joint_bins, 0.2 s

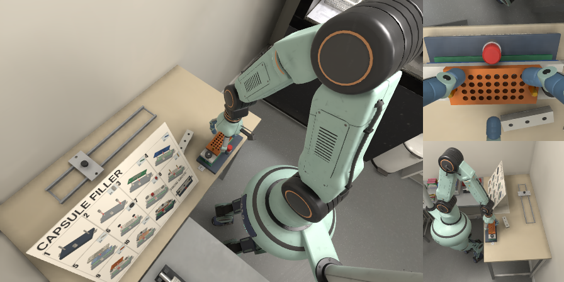R joints 64 13 141 14 24 -88, 127 -279 99, 1 -1 -100, 98 21 1, 69, tips 0 -42 146, 37 21 146, -37 22 146. Torso joints 303. Base. Camera 335 93 812, -19 -45 -87, -98 17 13

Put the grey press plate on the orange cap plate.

123 129 108 119 146 157 88 128 132 128 125 127 128 131 126 128 128 128 128 128
